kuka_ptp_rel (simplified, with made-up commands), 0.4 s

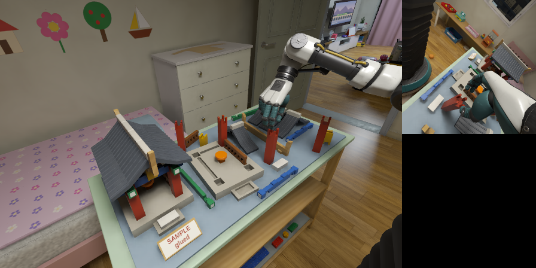R joints 20 36 89 73 -99 -70, 442 -346 194, 0 0 -100, 20 98 0, 42, tips 15 19 124, 24 75 126, 7 76 125, -10 40 66, -21 39 59. Torso joints 436. Base. Camera 292 262 545, 51 -66 -55, -82 -57 -7

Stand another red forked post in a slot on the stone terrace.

PTP_REL {A1 0.15, A2 -1.73, A3 -3.45, A4 -2.03, A5 0.69, A6 -3.54}
GRIP(41.5)
